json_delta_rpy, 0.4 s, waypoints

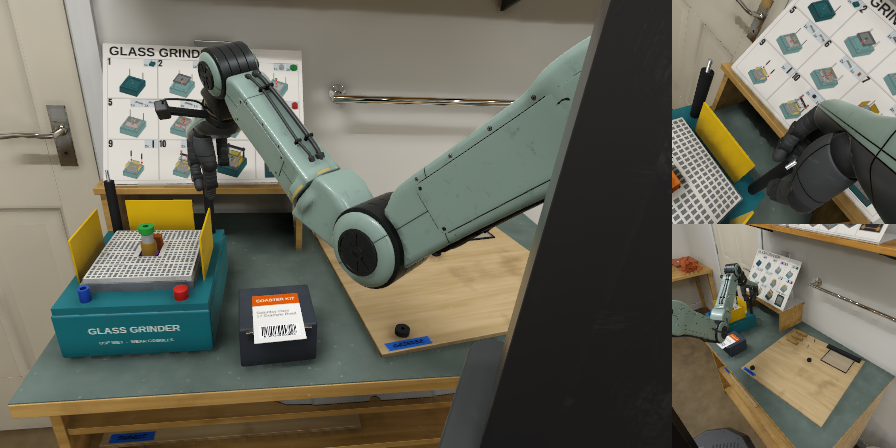R 300 673 199, 1 3 -100, 60 80 3, 23, tips 19 34 149, 31 76 150, 8 77 150, -13 50 74. Base. Camera -291 122 509, 81 38 -44, 44 -90 5

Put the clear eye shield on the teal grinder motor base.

{"arm": {"position": {"x": 0.0, "y": -0.1, "z": 52.2}, "thumb": {"thumb_x": 0.0, "thumb_y": 0.6, "thumb_z": 0.0}, "index": {"index_x": 0.4, "index_y": 0.6, "index_z": 0.0}, "middle": {"middle_x": 0.0, "middle_y": 0.1, "middle_z": 0.0}, "ring": {"ring_x": 0.0, "ring_y": -1.3, "ring_z": 5.0}}}
